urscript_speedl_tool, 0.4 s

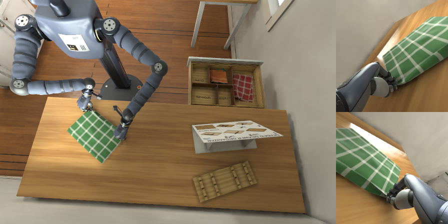R -536 1034 348, -5 100 -6, -62 -8 -78, 0, tips 15 38 125, 20 52 126, 4 51 125, -13 47 122, -28 49 109. L -301 1034 172, -5 100 -7, 62 9 78, 0, tips 14 -38 125, 22 -51 126, 4 -51 126, -12 -47 122, -28 -49 109. Base. Camera 1202, 1 95 30, 100 -1 0

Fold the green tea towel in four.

speedl(in_tool([-0.001, -0.019, 0.001, 0.00, 0.00, 0.00]), a=5) # right
rq_move(255) # right
set_thumb([0.000, 0.000, 0.000]) # right
set_index([0.000, 0.000, 0.000]) # right
set_middle([0.000, 0.000, 0.000]) # right
set_ring([0.000, 0.000, 0.000]) # right
set_little([0.000, 0.000, 0.000]) # right
speedl(in_tool([0.001, 0.018, 0.001, 0.00, 0.00, 0.00]), a=5) # left
rq_move(255) # left
set_thumb([0.000, 0.000, 0.000]) # left
set_index([0.000, 0.000, 0.000]) # left
set_middle([0.000, 0.000, 0.000]) # left
set_ring([0.000, 0.000, 0.000]) # left
set_little([0.000, 0.000, 0.000]) # left
set_base([0.000, 0.000, 0.000])
